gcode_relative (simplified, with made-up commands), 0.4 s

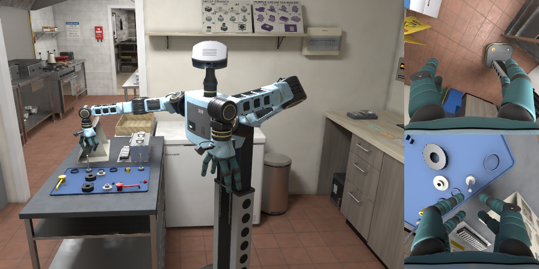R 454 -627 137, -1 0 -100, 40 -92 0, 24, tips 19 -20 131, 19 20 131, -19 20 131, -19 -20 131. L 345 478 367, 0 0 -100, 0 -100 0, 112, tips 19 66 131, 19 -66 131, -19 -66 131, -19 66 131. Base. Camera 916 1228 820, -53 -79 -31, -83 55 1

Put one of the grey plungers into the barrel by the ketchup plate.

T1 G91 G1 X0.7 Y4.3 Z-17.5 A0.3 B-0.3 C-0.5 S24.1
